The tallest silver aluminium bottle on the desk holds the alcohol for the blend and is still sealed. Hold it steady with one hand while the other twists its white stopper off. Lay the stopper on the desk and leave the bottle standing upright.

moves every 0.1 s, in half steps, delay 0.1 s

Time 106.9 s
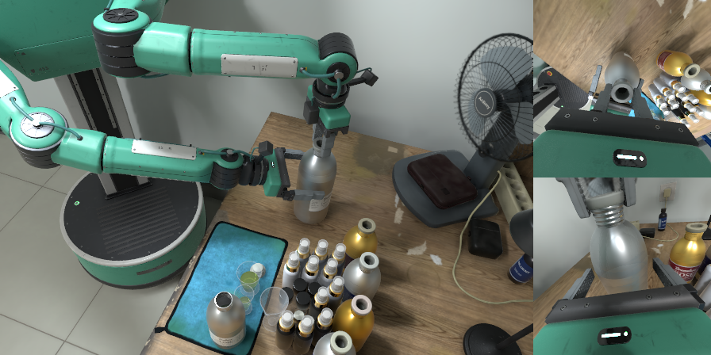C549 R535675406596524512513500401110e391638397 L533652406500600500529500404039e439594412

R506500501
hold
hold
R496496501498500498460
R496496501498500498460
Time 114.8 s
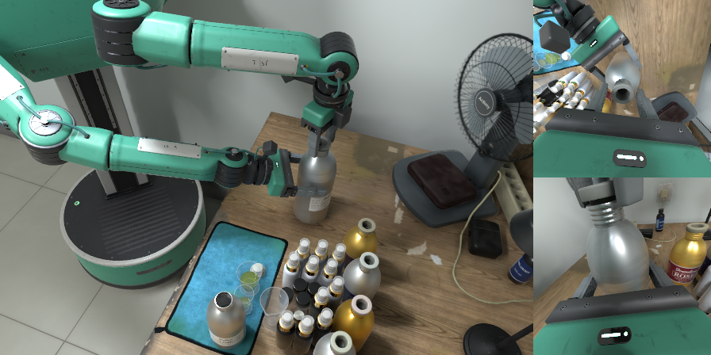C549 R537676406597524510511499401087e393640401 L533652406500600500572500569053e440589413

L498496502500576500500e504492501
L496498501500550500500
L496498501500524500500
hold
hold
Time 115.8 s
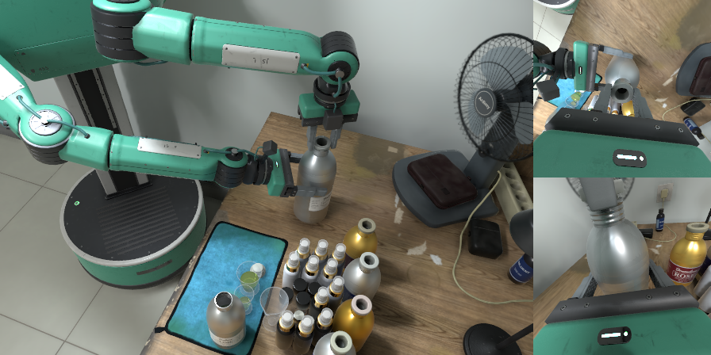C549 R537676407597524510511499401087e393639401 L533651406500600500599500517039e440587413

L498498500500500500490
L498498500500498500500
L498498500500482500500
L496498501500460498500
L496498501500434500500
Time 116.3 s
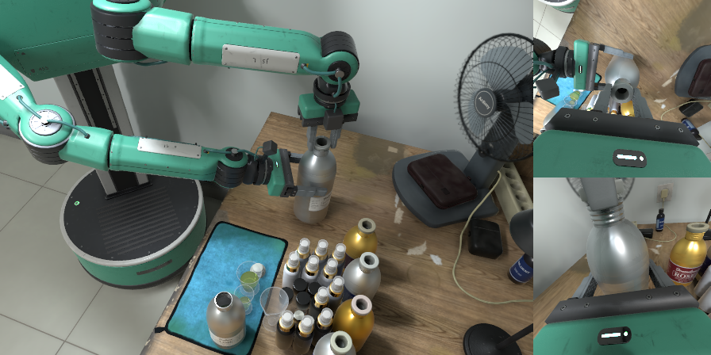C549 R537676407597524510511499401087e393640401 L533651406500600500597500522039e440587413

L496498501500412500500
L498498500500400500500
L496498501500398500500
L496498501500398500500e504508499
L496498501500398500500
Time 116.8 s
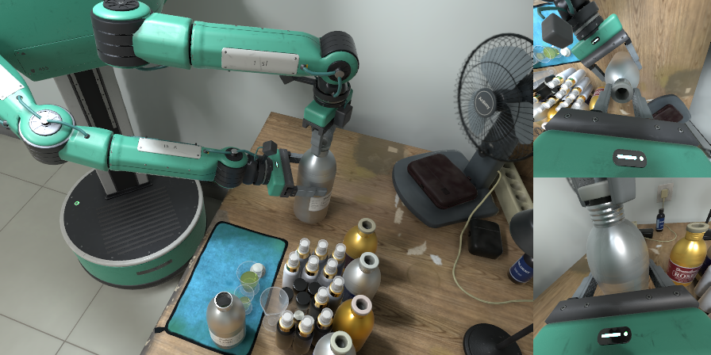C549 R537676407597524510511499401087e393640401 L534651406500600500551500586039e440590413

R498498502 L496498501500396500500
L496498501500396500500
L496498499498398500500
L496498499498398500500
R498498502 L496498501498398500500e504506499
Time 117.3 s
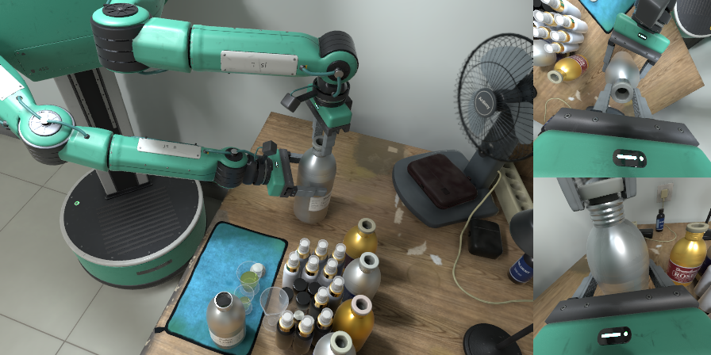C549 R537676406597524510511500401087e393640401 L533651406501600500458500591039e439592413

L498498498498398500500
L498498498498396500500
L498498498498396500500
L496498499498398500500
L498498498498398500500
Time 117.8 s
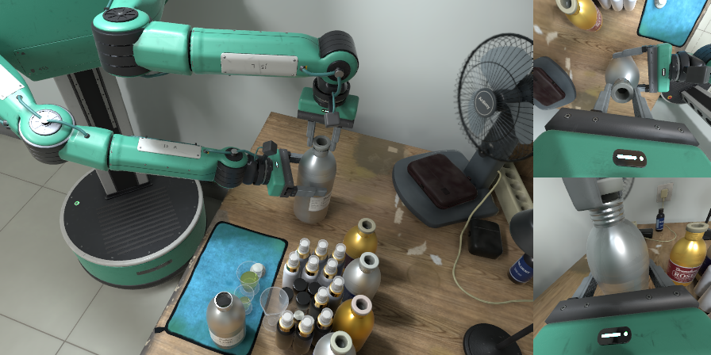C549 R537676406597524510511500401087e393640401 L533651406500600501401500516039e440594412

L498498498498398500500e506500501
L498498500498398500500
L498498500498398498500
L498498498498398498500
L498498498498414500500
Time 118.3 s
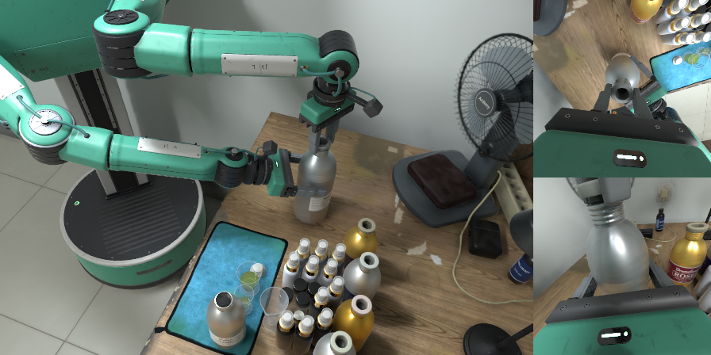C549 R537676407597524510511499401087e393639401 L533651406500600501424500435039e440595412

L498498500498436500500
L498494500500464500500
L498490500
L498486500500498500500
L498484500
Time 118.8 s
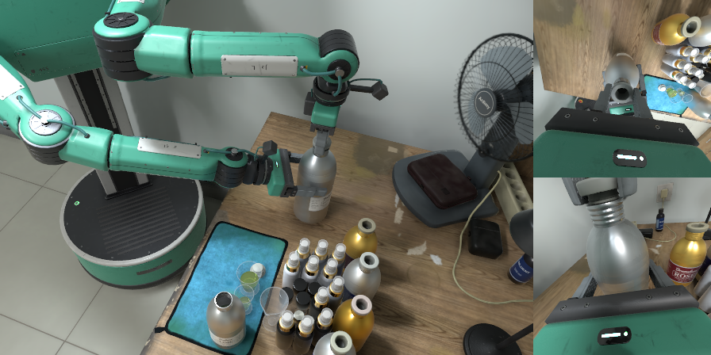C549 R537676406597524510510499401087e393640401 L533650406500600501474501404039e440596412

L498484498
L498486500
L496490503
hold
hold
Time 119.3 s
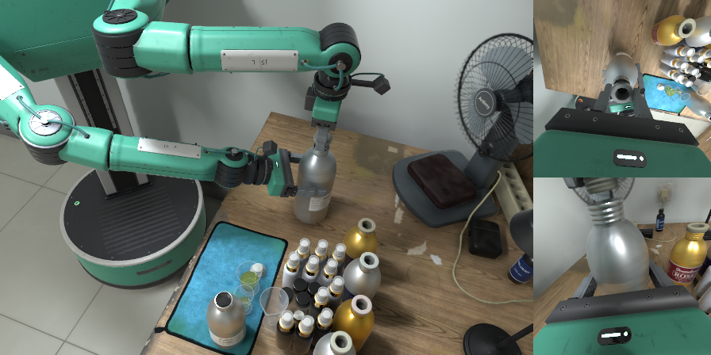C549 R537676407597524510511499401087e393640401 L533647406500600500474500403039e440594412

hold
R498498500500500500524 L504492511
L511486527
R496498501 L521482553
R494494501 L529484574
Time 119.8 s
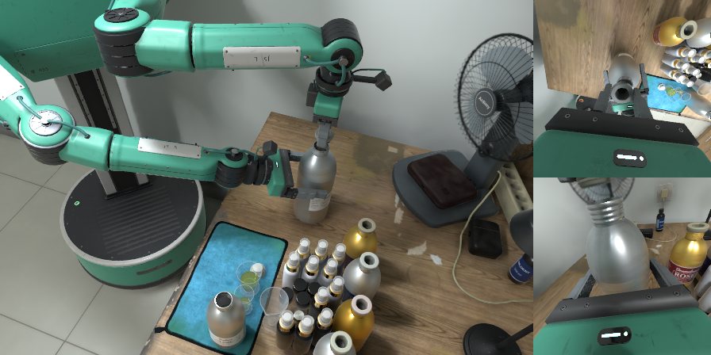C549 R537676407597524510511499401109e393640401 L535646408500600500474500403039e441594413

R487492498500498500500 L532504582
R477490498500494500500 L532530578e541506505
R456486493500490500500 L528554566e537520504
R437482488500486500500 L524568555500500498500
R428480484502484500500 L518578544
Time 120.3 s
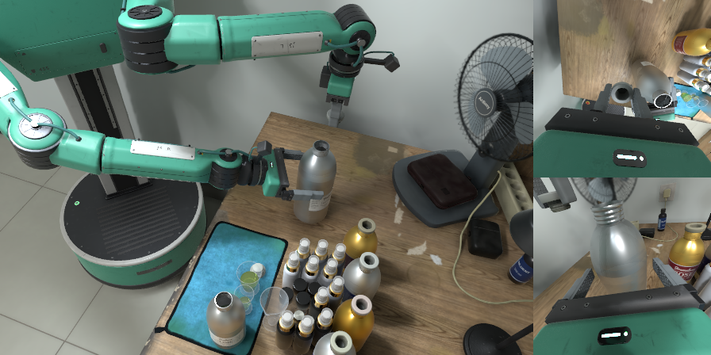C549 R532675406596524514515499401110e388638395 L543651428500600500474500404039e451594414

R430478482502482498500 L512584534
R438480482500484498500 L509588529
R448484482500486500500 L508590525
R463488486500490500500 L507590519
R476492490500494500500 L504590513
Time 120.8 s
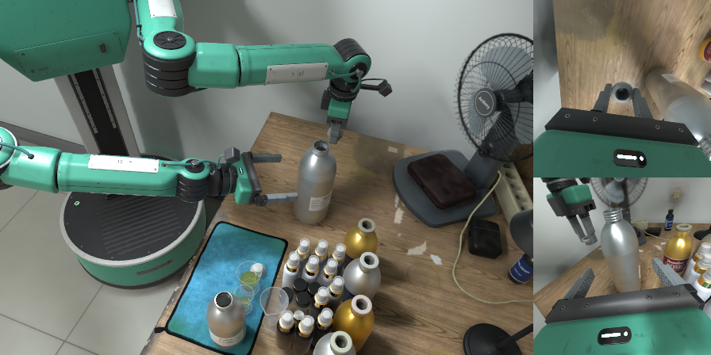C549 R515670401593524528528500404110e373635380 L547675437500600500474500404039e457607415

L502590510
L501586508
L499578504
L498566502
L498550502
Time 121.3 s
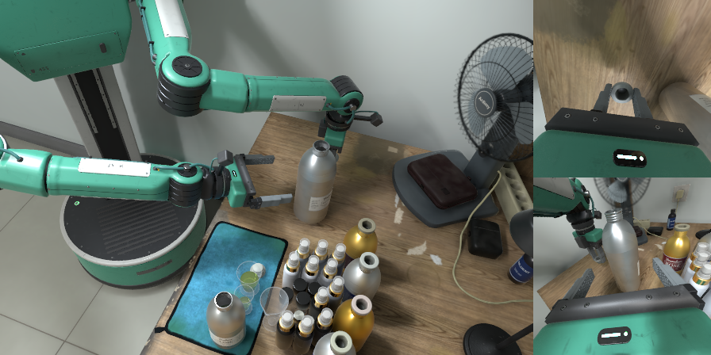C549 R513670399592524530531500405110e371635379 L549700440500600500474500404039e461621417

L498538502
L496526501
L498514500
L498504500
hold
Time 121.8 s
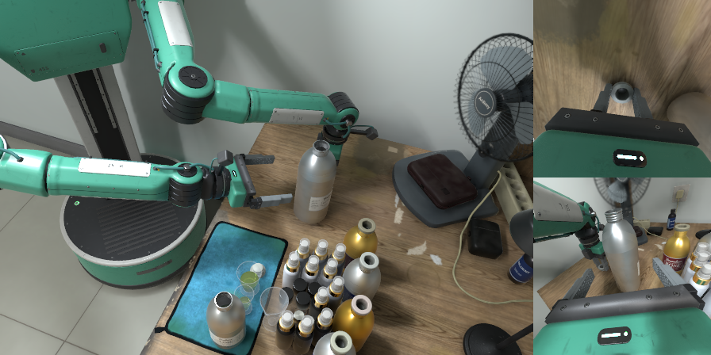C549 R513670399592524530531500405110e371635379 L549709440501600500474500404039e462626419

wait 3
R498498500
hold
hold
R498498500 L498498500
hold
hold
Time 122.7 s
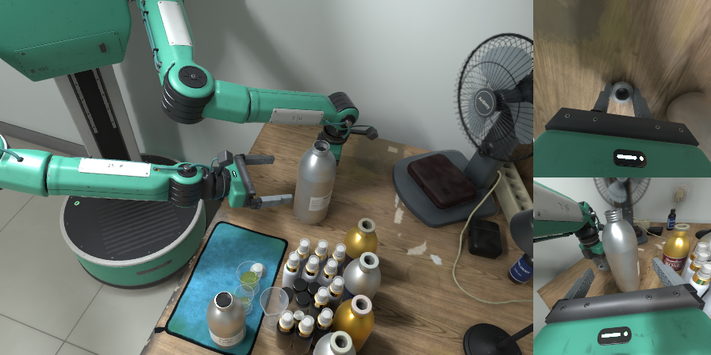C549 R513670399592524530531500405110e371635379 L549709440500600500474500404039e462626419

hold
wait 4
L498496500500500500522
hold
hold
hold
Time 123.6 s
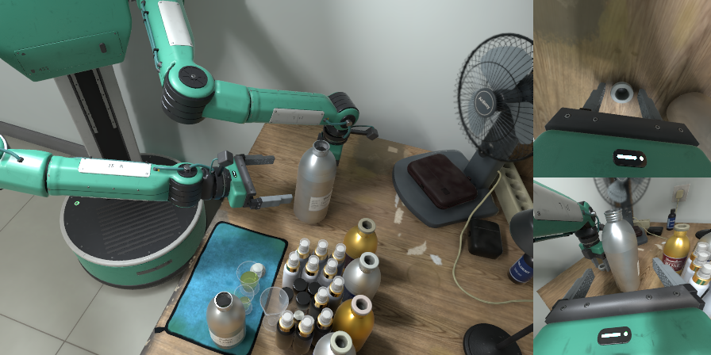C549 R513670399592524530531500405110e371635379 L549709440500600500474500404061e462626419

hold
L498492502
L496482503
L496458501
L498430500
L498408500
L496402503
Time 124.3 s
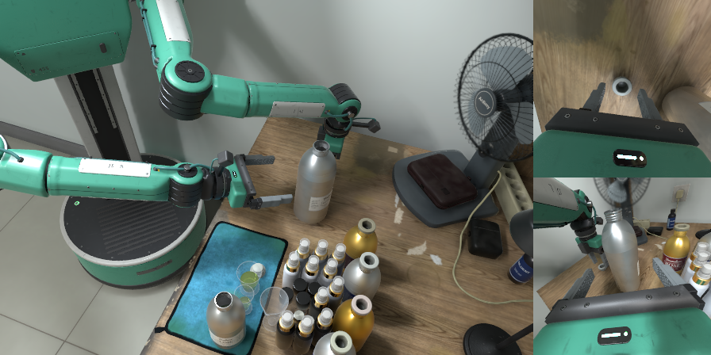C549 R513670399592524530531500405110e371635379 L549703440500600500474500404061e461621417

L498414502
L498436502
L498462500
L498484500
hold
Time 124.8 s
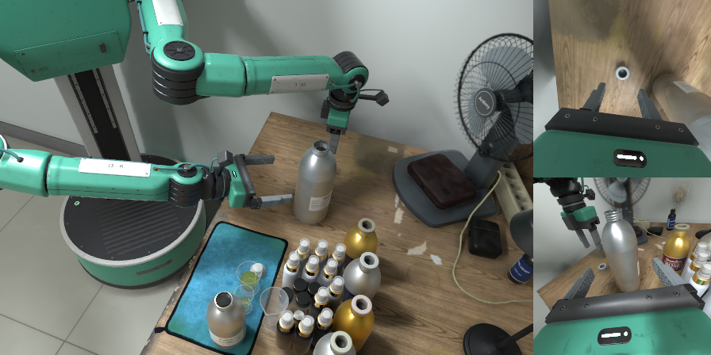C549 R513670399592524530531500405110e371635379 L549682440500600500474500404061e459611416

hold
hold
hold
hold
hold
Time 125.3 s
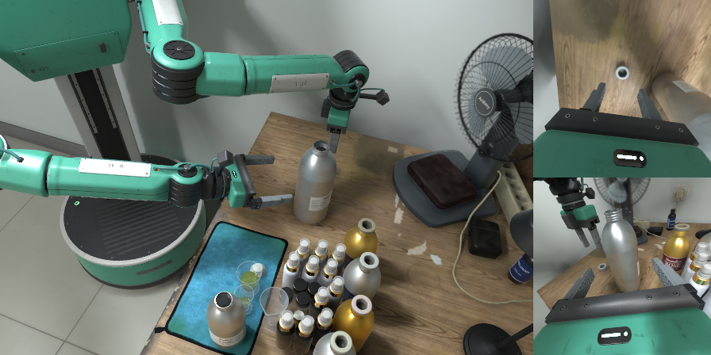C549 R513670399592524530531500405110e371635379 L549681440500600500474500404061e459611416

hold
hold
hold
hold
hold
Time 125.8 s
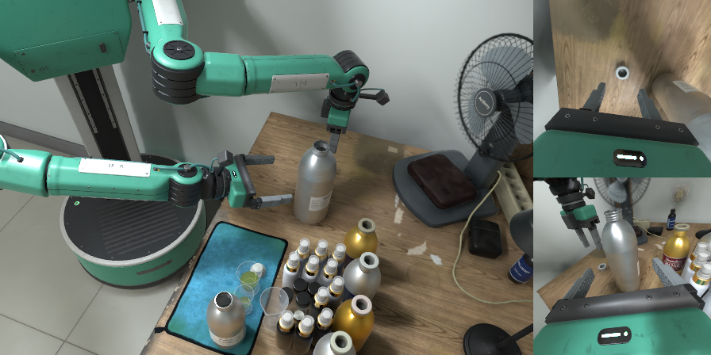C549 R513670399592524530531500405110e371635379 L549681440500600500474500404061e459611416

done
